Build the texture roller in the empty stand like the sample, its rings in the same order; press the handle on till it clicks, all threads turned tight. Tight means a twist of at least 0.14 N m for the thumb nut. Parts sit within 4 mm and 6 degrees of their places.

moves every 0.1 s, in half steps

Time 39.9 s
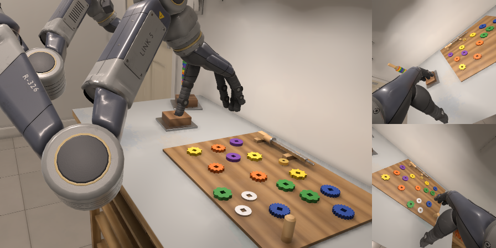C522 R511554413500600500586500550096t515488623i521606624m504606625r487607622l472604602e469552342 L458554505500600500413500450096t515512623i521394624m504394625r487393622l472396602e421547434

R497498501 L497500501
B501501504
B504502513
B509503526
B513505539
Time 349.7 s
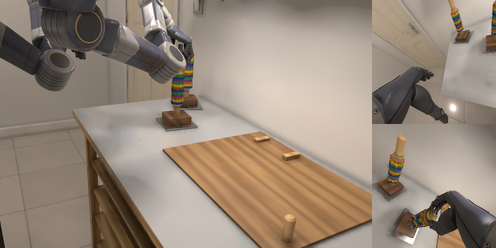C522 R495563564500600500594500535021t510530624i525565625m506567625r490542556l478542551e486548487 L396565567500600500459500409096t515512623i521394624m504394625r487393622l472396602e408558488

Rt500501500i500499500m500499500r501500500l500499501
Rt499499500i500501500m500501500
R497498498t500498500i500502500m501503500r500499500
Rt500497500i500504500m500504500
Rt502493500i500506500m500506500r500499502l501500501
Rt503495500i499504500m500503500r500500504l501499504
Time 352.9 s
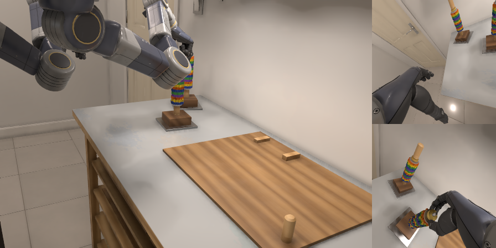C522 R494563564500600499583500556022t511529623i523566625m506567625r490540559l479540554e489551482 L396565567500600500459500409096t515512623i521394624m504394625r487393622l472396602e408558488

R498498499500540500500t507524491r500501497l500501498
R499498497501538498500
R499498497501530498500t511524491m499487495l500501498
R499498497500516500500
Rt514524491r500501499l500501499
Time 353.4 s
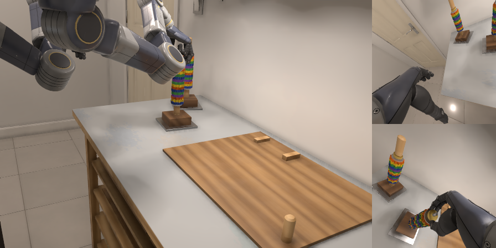C522 R494563564500600500594500535021t508530623i524565624m506567625r490541557l478541551e485549487 L396565567500600500459500409096t515512623i521394624m504394625r487393622l472396602e408558488

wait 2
Rt508514496i499494498m500492497
Rt500501500i500499500m500499500
Rt499499500i500501500m500502500
Rt500498500i499502500m500503500
R497498498t500497500i499504500m500504500
hold
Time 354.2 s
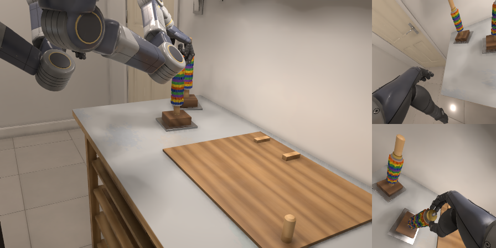C522 R495563564500600500594500534028t508527623i524568625m506570625r490542556l478542551e485549487 L396565567500600500459500409096t515512623i521394624m504394625r487393622l472396602e408558488

Rt501497500m500501500r500499501l500500501
Rt504496500r500498503l500499501
Rt505497501i500501500r500499506l501498505
Rt505498501l500499503
Rm500501501r500500503l501498503
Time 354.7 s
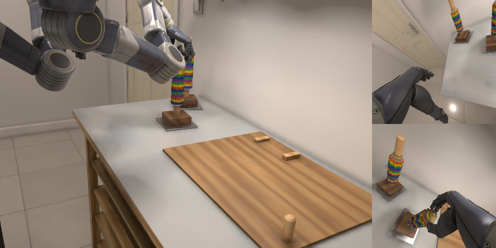C522 R494563564500600500594500534034t513522624i524571625m506571625r490540562l478540555e485548488 L396565567500600500459500409096t515512623i521394624m504394625r487393622l472396602e408558488

Rm500501500r500500502l500499504
Rt501500500r500500502
R498488499t501497500i500504501m500503500r500500502
R499470497r500500502l501500502
R503458483i500503500
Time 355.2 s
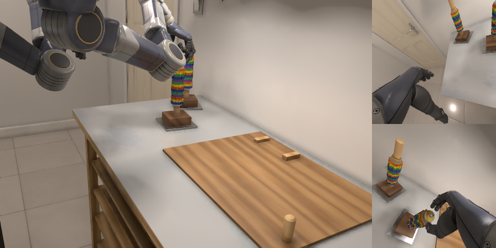C522 R495559564500600500594500534040t515519624i524575626m506574625r490540565l479539559e485547488 L396565567500600500459500409096t515512623i521394624m504394625r487393622l472396602e408558488

R514460457500504500500m500501500r500500501
R525476431500506500500t500499500e532506466
R533502415500506500500e548514440
R535520407500508500500e566502416
R534528404500508500500e568492406
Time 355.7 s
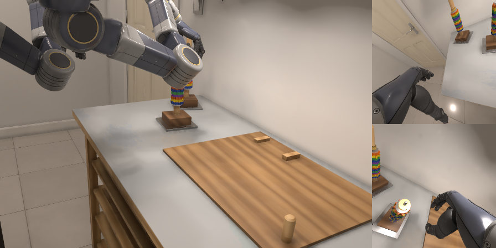C522 R503558543501600501596499528042t515518624i524575625m506575625r490540566l479539560e497548475 L396565567500600500459500409096t515512623i521394624m504394625r487393622l472396602e408558488

R534528404497508501500e555498405
R533526406497508501500e537510408
R533526406499508502500e524518409
R533526406500508500500e522508401
R535526407498508499500e518500396
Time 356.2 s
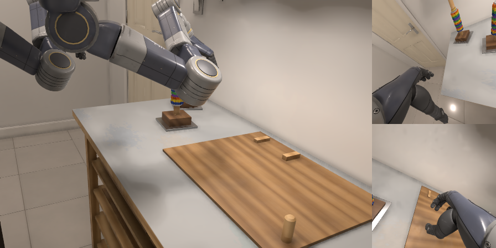C522 R513566516501600500598499521042t515518624i524575625m506575625r490540566l479539560e507550447 L396565567500600500459500409096t515512623i521394624m504394625r487393622l472396602e408558488

R535526407499508502500e503512397
R533526406499508502500e489524402
R533524406498508499500e478528405
R535524407498508499500e469528407
R535526407500508500500e460528406
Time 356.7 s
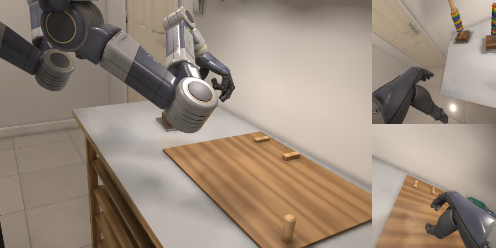C522 R522573493500600500599500514042t515518624i524575625m506575625r490540566l479539560e503556419 L396565567500600500459500409096t515512623i521394624m504394625r487393622l472396602e408557488

R533526406500508500500e452526408
R534526404500508500500e445522413
R536526405498508499500e440520422
R535526407498508499500e436518431
R532524412500508500500e431536456
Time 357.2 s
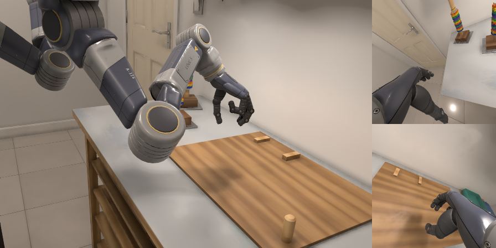C522 R532581466500600500600500506042t515518624i524575625m506575625r490540566l479539560e487562396 L396565567500600500459500409096t515512623i521394624m504394625r487393622l472396602e408557488

R527518423501506498500e420584513
R525516431499506497500e418604558
R526522425498508499500e426588570
R531526414497508501500e438562561
R533528406500508500500e452540548
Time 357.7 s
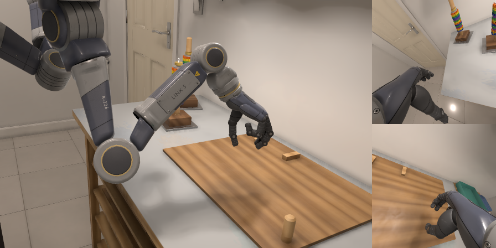C522 R541587445500600500600500500042t515518624i524575625m506575625r490540566l479539560e466584407 L396565567500600500459500409096t515512623i521394624m504394625r487393622l472396602e408558488

R534526404500508500500e468526537
R534526404498508499500e484518530
R534526408498506499500e495512527
R534526408498508499500e504506524
R534524408498508499500e512502519
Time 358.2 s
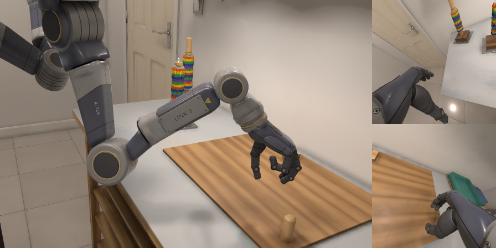C522 R551595418499600500600501492042t515518624i524575625m506575625r490540566l479539560e463588415 L396565567500600500459500409096t515512623i521394624m504394625r487393622l472396602e408558488

R530522415499508497500e517498515
R525518427499506497500e520496514
R519514441498504499500e521494512
R514510457498504499500e518496509
R510506471e514496508
